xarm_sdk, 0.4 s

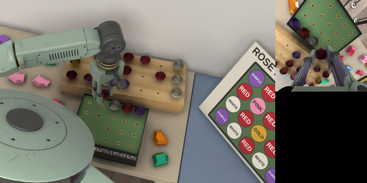R 588 109 136, 0 0 -100, -92 39 0, 31. Base. Camera -137 -300 1261, 56 23 -79, 54 -83 13
arm.set_servo_cartesian([587.5, 109.4, 136.2, -179.9, 0.2, -113.0])
arm.set_gripper_position(220)
base.move(0.0, 0.0, 0.0)

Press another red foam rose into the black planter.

arm.set_servo_cartesian([588.4, 109.7, 132.0, -179.9, 0.0, -113.0])
arm.set_gripper_position(165)
base.move(-0.1, 0.1, 0.0)
